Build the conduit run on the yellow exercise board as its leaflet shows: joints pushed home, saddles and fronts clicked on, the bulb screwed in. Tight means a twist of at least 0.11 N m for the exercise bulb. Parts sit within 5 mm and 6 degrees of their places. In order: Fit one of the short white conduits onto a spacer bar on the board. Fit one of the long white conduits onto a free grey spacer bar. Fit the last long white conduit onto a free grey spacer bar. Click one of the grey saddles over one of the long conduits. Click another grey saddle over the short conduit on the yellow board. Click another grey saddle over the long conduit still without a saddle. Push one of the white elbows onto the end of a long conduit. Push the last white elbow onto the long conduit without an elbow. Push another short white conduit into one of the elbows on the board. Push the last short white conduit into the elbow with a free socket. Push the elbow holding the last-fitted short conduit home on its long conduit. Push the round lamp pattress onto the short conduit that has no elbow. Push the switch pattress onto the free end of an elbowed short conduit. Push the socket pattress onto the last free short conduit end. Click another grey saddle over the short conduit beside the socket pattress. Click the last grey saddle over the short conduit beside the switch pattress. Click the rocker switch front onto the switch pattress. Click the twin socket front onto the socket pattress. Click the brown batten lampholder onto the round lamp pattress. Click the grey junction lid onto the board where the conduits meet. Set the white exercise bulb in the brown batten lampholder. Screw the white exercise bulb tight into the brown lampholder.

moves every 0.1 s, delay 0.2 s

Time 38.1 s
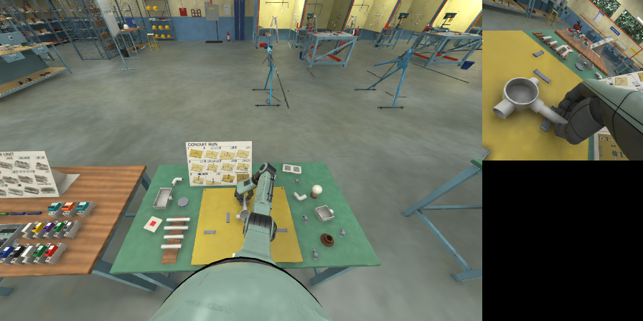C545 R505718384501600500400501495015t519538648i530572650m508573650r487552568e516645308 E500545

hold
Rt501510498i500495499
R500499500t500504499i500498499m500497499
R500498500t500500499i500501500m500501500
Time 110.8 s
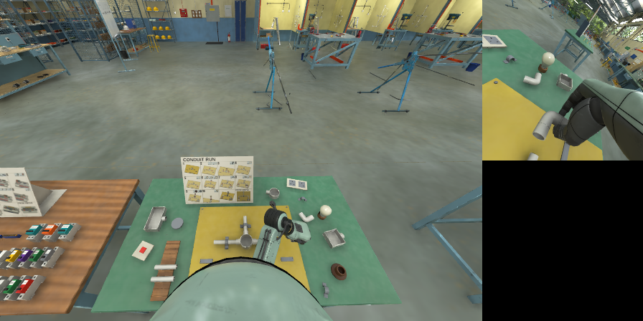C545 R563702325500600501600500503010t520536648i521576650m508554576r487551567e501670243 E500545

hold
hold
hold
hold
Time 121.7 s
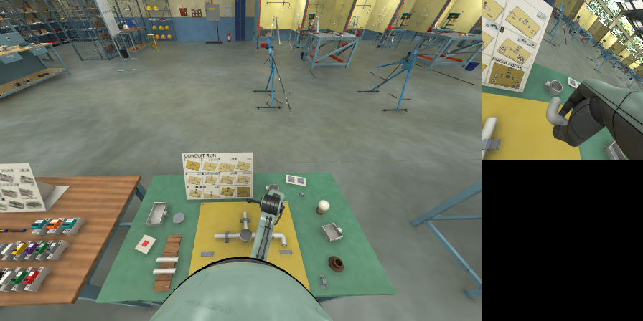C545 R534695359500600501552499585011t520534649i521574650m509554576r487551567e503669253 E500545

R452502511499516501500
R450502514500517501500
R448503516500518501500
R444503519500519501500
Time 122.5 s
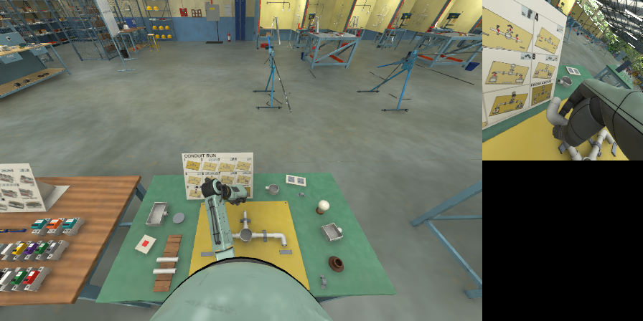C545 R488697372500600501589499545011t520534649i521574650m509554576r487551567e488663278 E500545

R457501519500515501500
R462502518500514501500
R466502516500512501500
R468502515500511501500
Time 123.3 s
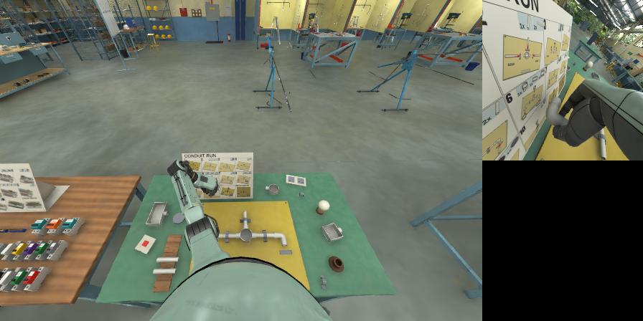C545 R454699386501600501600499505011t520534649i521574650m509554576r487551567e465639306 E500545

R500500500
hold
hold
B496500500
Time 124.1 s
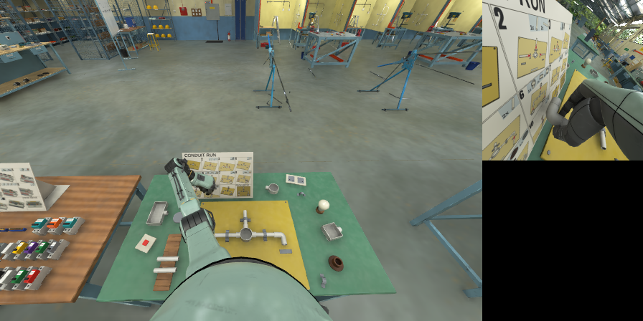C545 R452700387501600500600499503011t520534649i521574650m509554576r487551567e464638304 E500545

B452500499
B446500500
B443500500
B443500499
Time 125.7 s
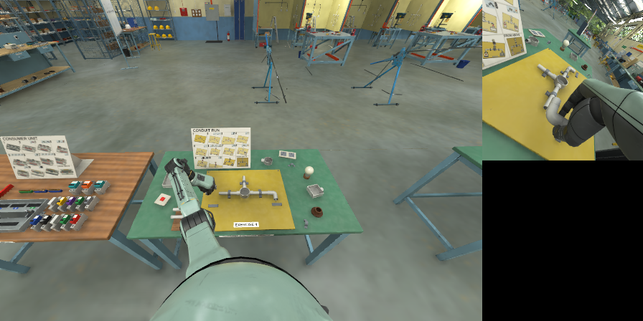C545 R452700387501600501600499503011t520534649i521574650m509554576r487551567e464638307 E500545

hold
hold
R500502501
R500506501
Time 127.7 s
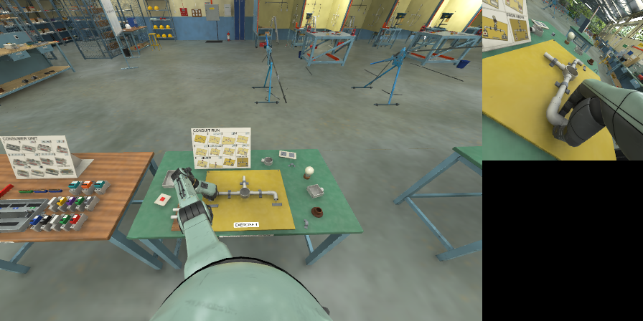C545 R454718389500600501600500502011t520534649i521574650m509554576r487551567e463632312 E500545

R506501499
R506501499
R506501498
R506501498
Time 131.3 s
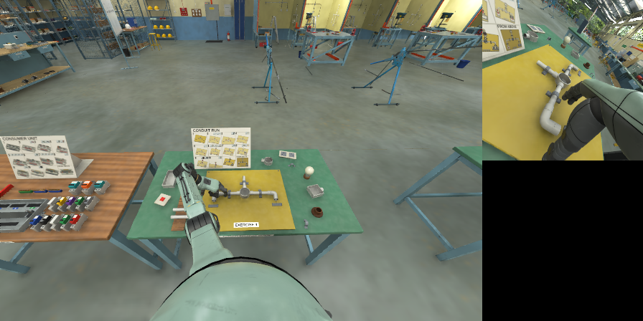C545 R458707387500600501600500503113t519491648i531622650m508623650r487548579e468641306 E500545

R481489493500481500500t500511500i500490500m500489500
R473492490500477500500t500511500i500490500m500489500
R468495489500475500500t500511500i500489500m500489500
R464497488500474500500t500512500i500489500m500489500
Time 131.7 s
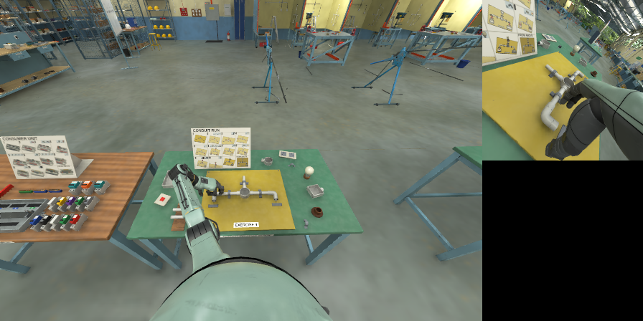C545 R452703385500600501596500527084t519505649i531608650m508608650r487548579e468648297 E500545

R462499487500474500500t500511500i500489500m500489500
R461500487500474500500t500510500i500489500m500489500
R461500487500474501500t500509500i500489500m500489500
R462501487499475501500t500509500i500489500m500489500
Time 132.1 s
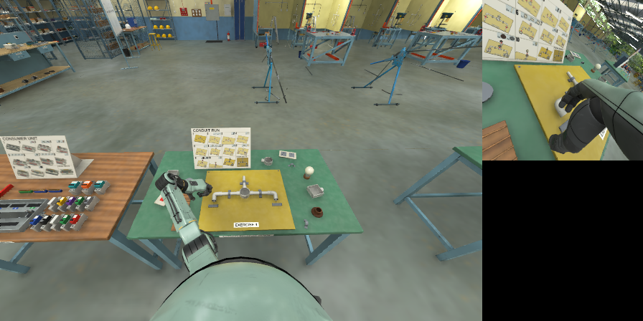C545 R436702380501600500578499563056t519519649i531594650m508594650r487548579e466653288 E500545

R462501487500475501500t500509500i500495500m500495500
R463502487500474501500t500503500i500495500m500495500
R465504488500474501500t500503500i500497500m500497500
R469508489500474501500t501500500i500498500m500499500
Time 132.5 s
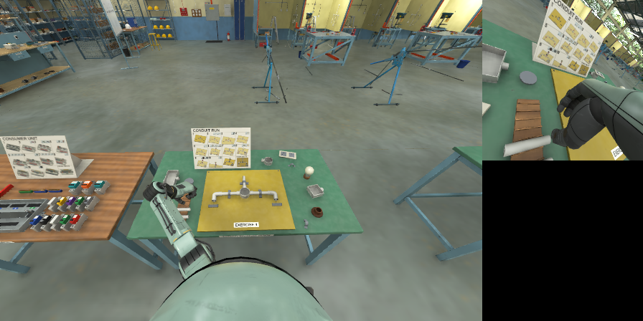C545 R419702374500600500548500588034t519529649i531583650m508583650r487548579e466656281 E500545

R473512491500475501500t501506499i500497499m500498499r500500499
R480514494500478501500t500501500i500499500m500499500r500500501
R488517496500482501500t500502500i500499500r500500501
R495517498500489501500t499498500i500501500m500501500r500500501
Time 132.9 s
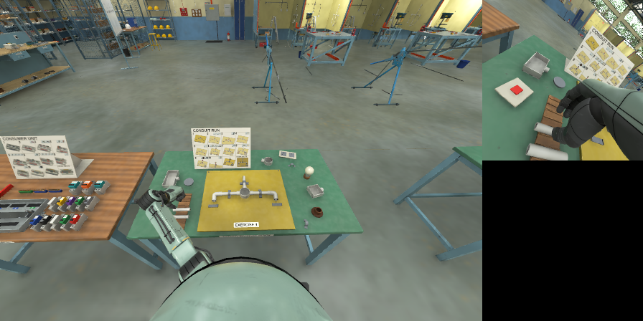C545 R406706369501600500511500599028t520532648i531579650m508580649r487548579e467658278 E500545

R499514500500496501500t499500500m500500501
R501508501
Rt500501500m500499500
hold
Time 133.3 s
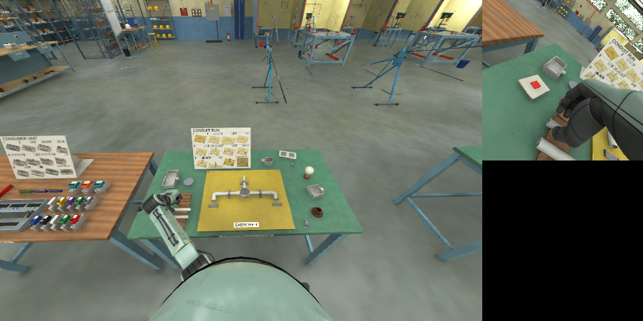C545 R403712368501600500497500600029t519532648i531580650m508581650r487548580e468658277 E500545

hold
R500508499
R499516499
R499517500
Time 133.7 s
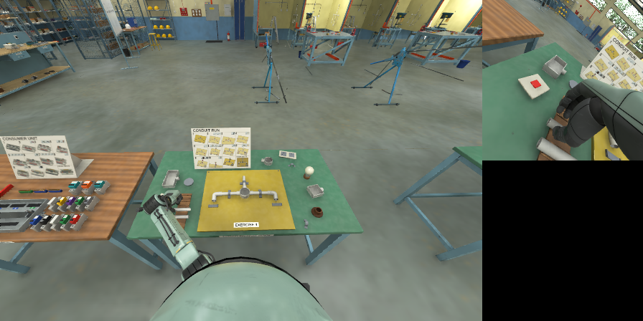C545 R403714368500600500497500600028t519533648i531580650m508579650r487548580e469659277 E500545

R500513501500499501500
R501507500
R501503499500500500500
hold
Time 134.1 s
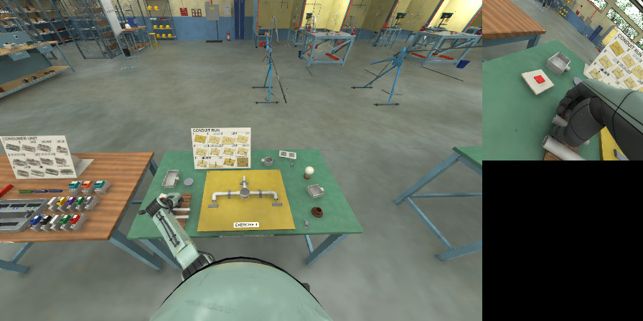C545 R403720368500600499496501600028t519533648i531580650m508579650r487548580e469659277 E500545

hold
Rt500501500m500499500
Rt500504500i500496500m500495500
hold
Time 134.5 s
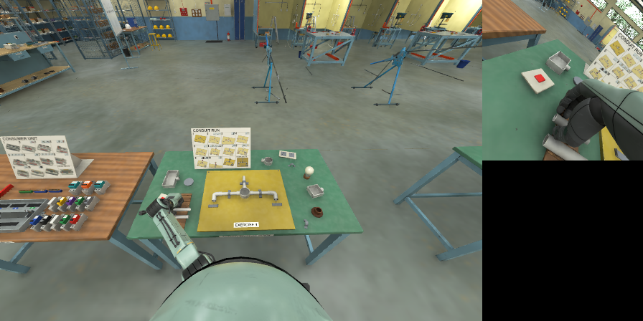C545 R403720368500600500496500600028t519533648i531580650m508579650r487548580e469659277 E500545

Rt500504500m500495500
Rt500504500i500496500m500501499
Rt500499500i500496500m500501499
R500500500t500498500i500496500
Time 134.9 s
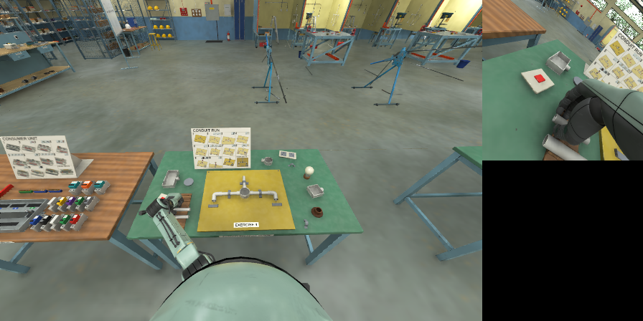C545 R403720368500600500496500600020t519537649i531576650m508577650r487548580e469659277 E500545

Rt500501500i500501500
Rt501506499i500499500m500498500r500500499
Rt501510498i499498499m500496499r500500496
Rt501507498m500497499
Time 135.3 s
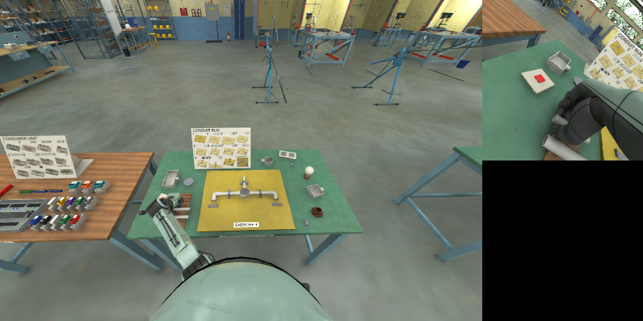C545 R403720368500600500496500600020t519537649i531574650m508577649r487548580e469659277 E500545

Rr500500496
Ri500497499r500501497
Rt500505499i500496499m500498500r500501497
Rt500507499r500501497
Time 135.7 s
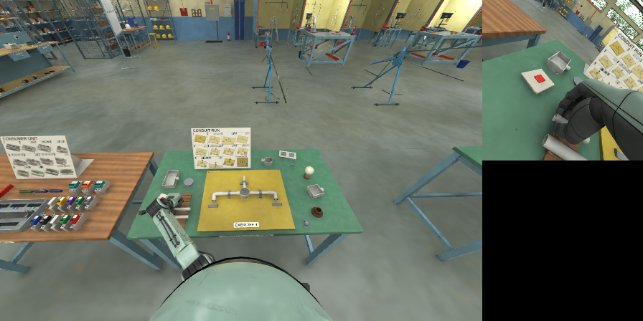C545 R403719368500600500496500600017t520539648i530574650m508576649r487549575e469659277 E500545

hold
R500500500t500509498i499495499m500497499r500501497
R500498500t501510497i499493498m500496498r500501497
R500493500
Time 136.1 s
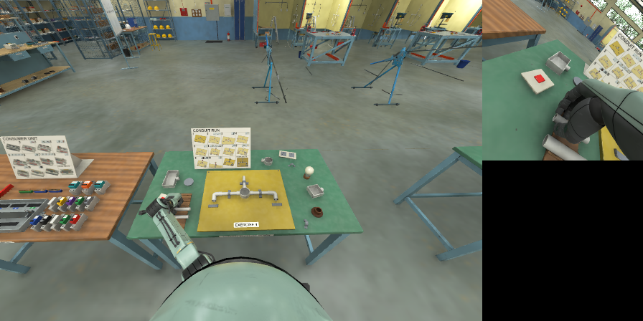C545 R403719368500600500496500600016t520540648i531574650m508575649r487550572e469659277 E500545

R500488500m499496499r500501498
R500486500
R500488500
R500493500
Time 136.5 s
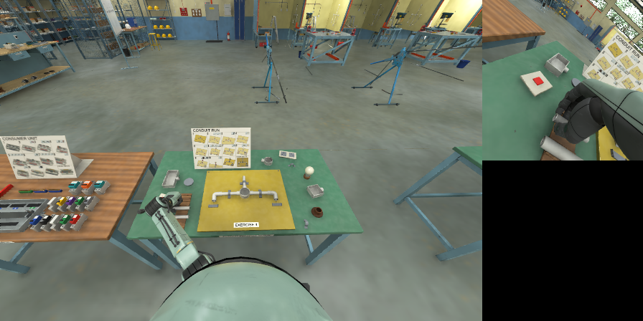C545 R403715368500600500496500600015t519540648i531574650m508575649r487551569e469659277 E500545

hold
hold
hold
R502495500500497500500r500501499
R504491499500492500500
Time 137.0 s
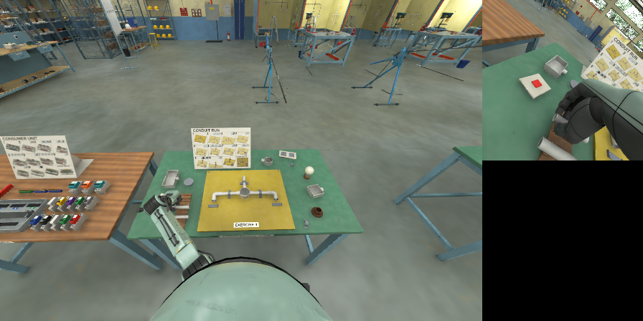C545 R403713368500600500496500600015t519540648i531574650m508575649r487551568e469659277 E500545

R511489498500486500500
R518489497500482499500
R526491496500478499500
R532493494500475500500
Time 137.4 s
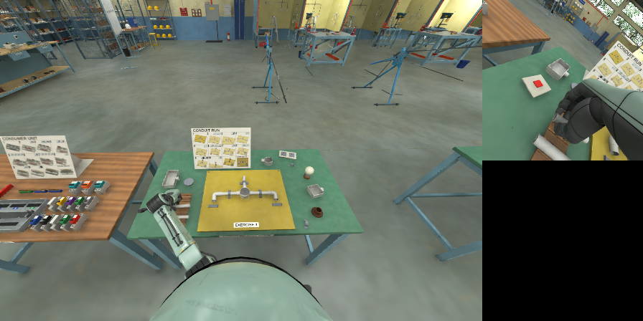C545 R407709368500600500481500598015t519540648i531574650m508575649r487552568e475661274 E500545

R536496493500475500500
R538499493500475500500
R538500493499475499500
R538500493500476499500
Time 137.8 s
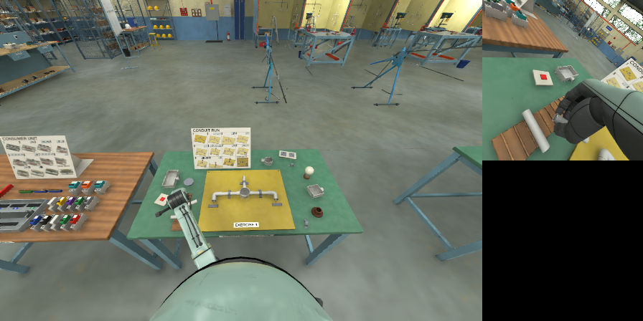C545 R421707365501600501446500584015t519540648i531574650m508575649r487552568e486665269 E500545

R539500493500475500500
R540501493500474500500
R540502494500474499500
R539503493499475499500
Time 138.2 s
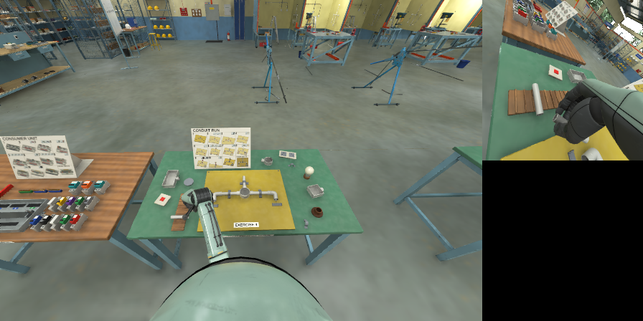C545 R438707362501600503418499558015t519540648i531574650m508575649r487552568e493667268 E500545

R536506494499475499500
R532509495499474499500
R524513496499477499500
R515517497499482499500
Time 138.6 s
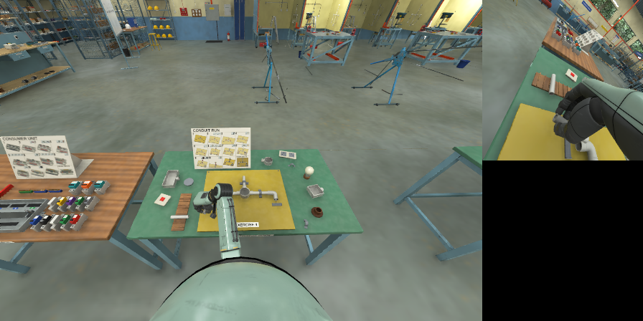C545 R454709359500600504403499522015t519540648i531574650m508575649r487552568e497665272 E500545

R507517501499489499500
R502515504
R500509503500499499500
R500503501
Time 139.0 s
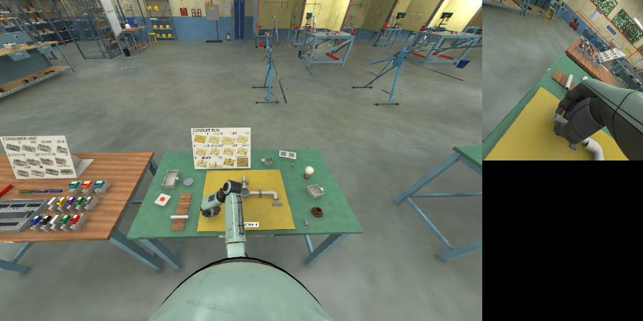C545 R460715359500600504400500499015t519540648i531574650m508575649r487552568e498664277 E500545

hold
hold
hold
R500501501500501500500
R499501504499502500500
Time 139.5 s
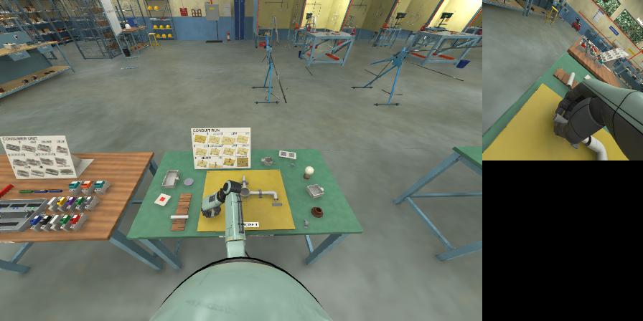C545 R460717360501600504400501499015t519540648i531574650m508575649r487552568e498664278 E500545

R498501505
R499500506
R500500506
R500499505
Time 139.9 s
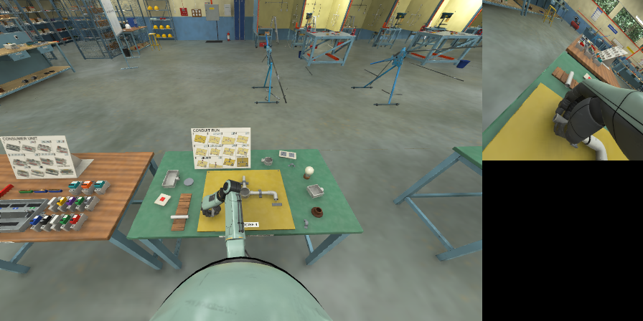C545 R459717361501600503400501501015t519540648i531574650m508575649r487552568e498663280 E500545

R500500503
hold
hold
Rt500509498i499493498m500496498
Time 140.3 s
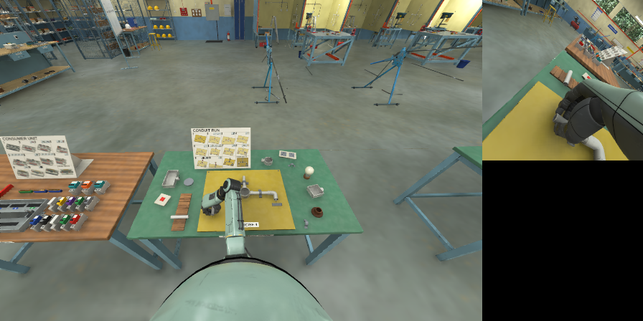C545 R459717363501600503400501500015t519540648i531574650m508575649r487552568e498663281 E500545

R499500501
R499500504
R498500505
R498500506
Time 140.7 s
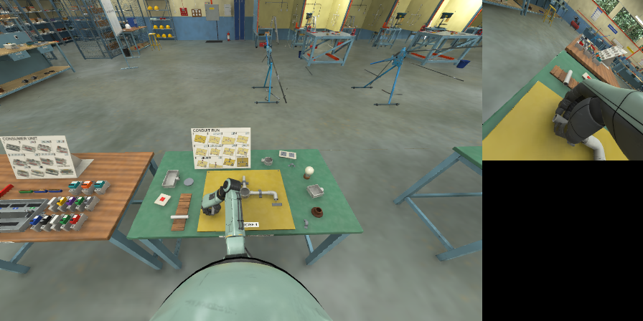C545 R459717364501600503400501501015t519539649i531573650m508574649r487552568e497662282 E500545

R499500506
R499501504
hold
R500500500
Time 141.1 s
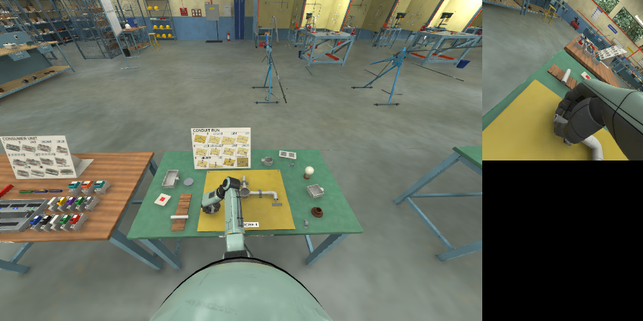C545 R458718366501600503400501501015t518539649i531573650m508574649r487552568e497661284 E500545

hold
Rt502511497m500497499
hold
R500500501
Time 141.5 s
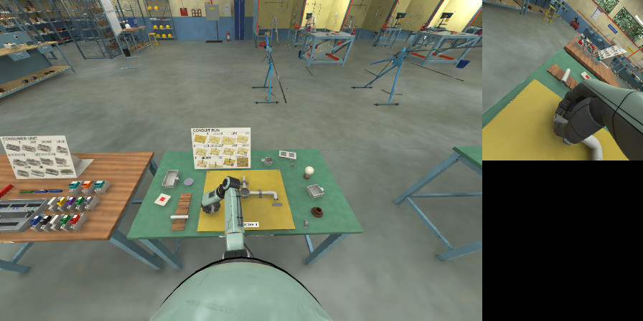C545 R458718366501600503400501501015t518539649i531573650m508574649r487552568e497661284 E500545

R500500503
R500500503
hold
hold
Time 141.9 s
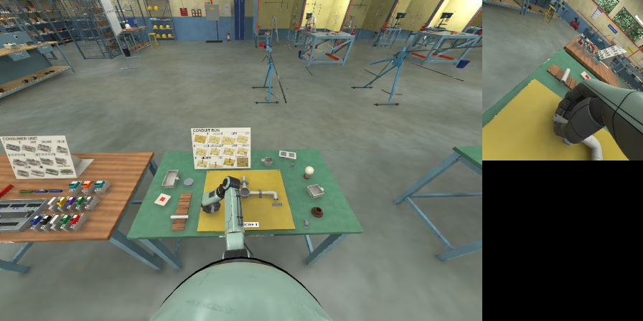C545 R458718367501600503400501501015t519539649i531573650m508574649r487552568e497661285 E500545

Rt502509497i499495498
R500499500t501504499i500498500m500499500
Rt500499500i500501500m500501500
R500499500
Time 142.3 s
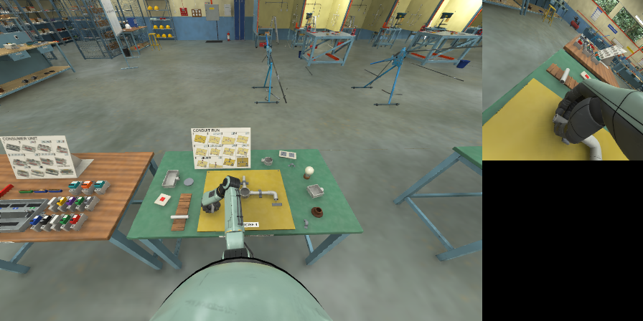C545 R458718367501600503400501501015t519539648i531573649m508574649r487552568e497661285 E500545

R500498500t500499500
R500497500t500499500i500501500m500501500
R500490500t500498500i500502500m500502500
R500482500500501500500t500496500i500504500m500504500
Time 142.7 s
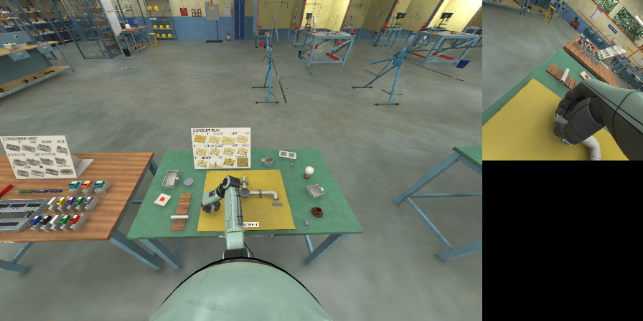C545 R458717367501600503400501501018t519538649i531574650m508576649r487552568e497661285 E500545

R499476500500507500500t500496500r500498503
R497475499499514500500t501497500i500503500r500497507
R489482497499521500500m500500501r500497508
R481490495500525500500m500500501r500498508
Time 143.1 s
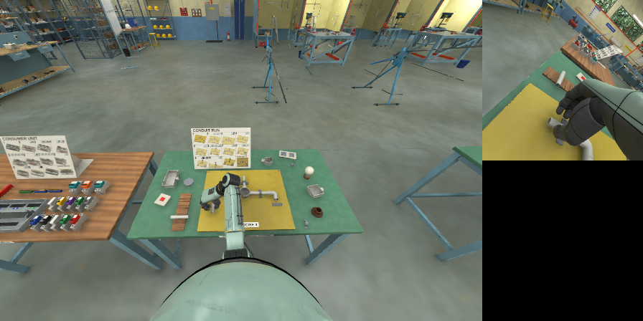C545 R458708367501600503400501508026t518534649i531578650m508579649r487551569e497662282 E500545

R475495494500526501500
R473497494500527501500r500500503
R472499493500527500500r500500502
R471499493500526500500
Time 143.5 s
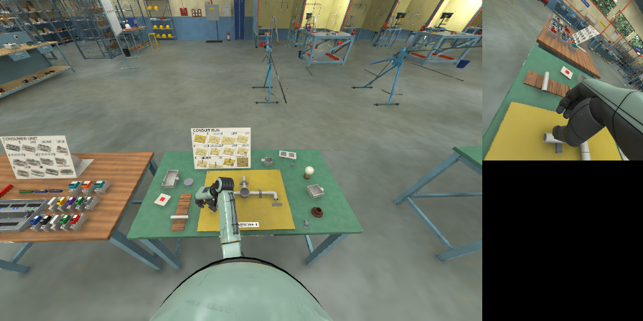C545 R449704365501600501410501545027t519533649i531579650m508580650r487548578e495666272 E500545

R471500493500526501500
R472501493501525501500
R473502493501525501500
R474502493500525501500
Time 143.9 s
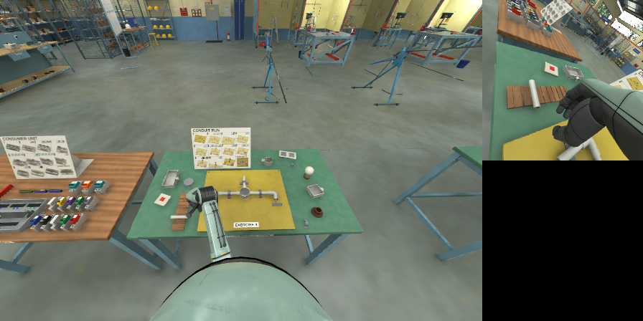C545 R437704362501600500435501576027t519533649i531579650m508580650r487548580e492667264 E500545

R475504493500526500500
R477507494500526500500
R481509496500524501500
R487511497500521501500
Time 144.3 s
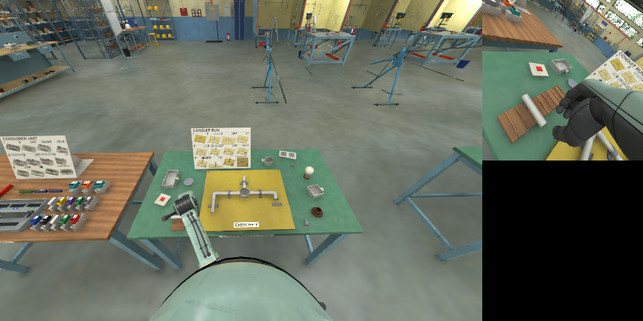C545 R425705359501600500470500595027t519533649i531579650m508580650r487548580e486667263 E500545

R493513498500514500500
R497513499500507500500
R500509500
hold
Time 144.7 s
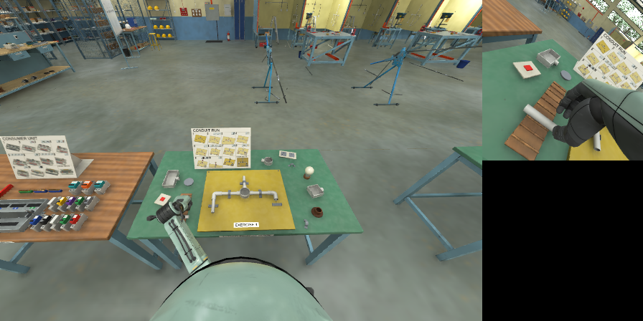C545 R421711357500600500496500600027t519533649i531579650m508580650r487548580e483666264 E500545

hold
R499508499501500500500
R498516499
R499518499
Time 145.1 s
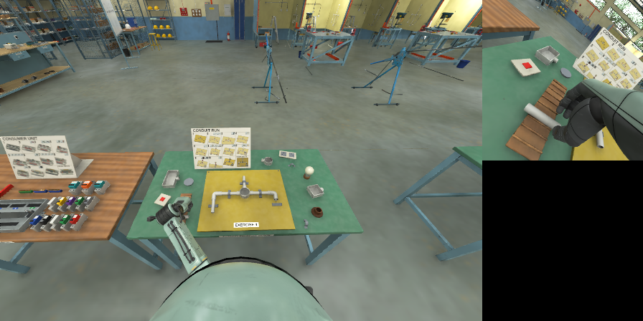C545 R420712358500600500497500600027t519533649i531579650m508580650r487548580e483666264 E500545

R500514500
R500508500
hold
hold
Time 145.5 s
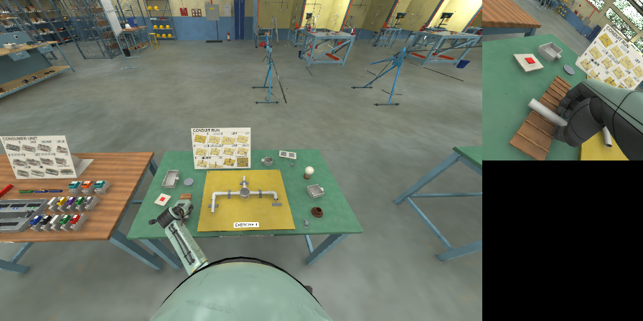C545 R420719357500600500497500600027t519533649i531579650m508580650r487548580e483666263 E500545

Rt500501500i500499500m500498500
Rt500505500i500496500m500495500
Rm500495500
Rt500504500i500496500m500495500
Rt500504500i500501500m500495500
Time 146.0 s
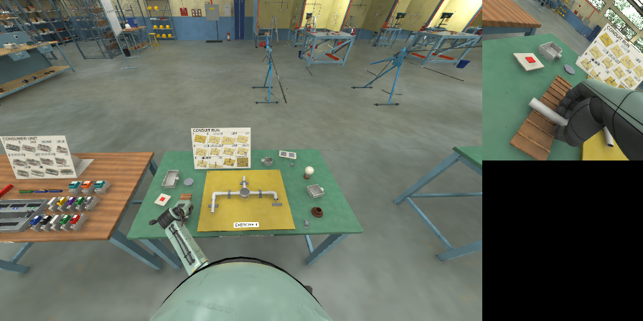C545 R420720357500600500497500600022t519536649i531577650m508576650r487548580e483666263 E500545

Rt500500499i500499500m500499500
Rt500504499i499497499m500498499r500500499
Rt500507498i499495499m500497498r500500497
Rm500496498r500500496
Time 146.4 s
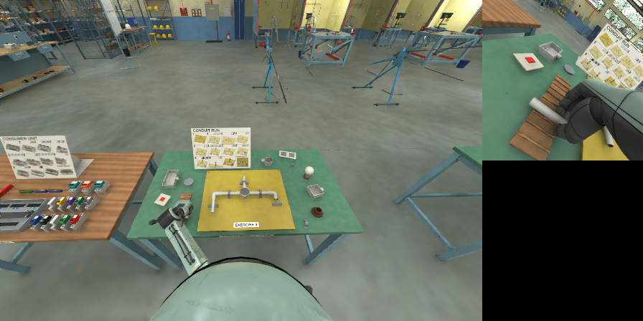C545 R420719357500600500497500600019t520537648i531577650m508574651r487548580e483666263 E500545

Rt501508498i500496499m500496498
Rm500495498r500500496
Rt501509498i500496499
Rm499494498r500500497
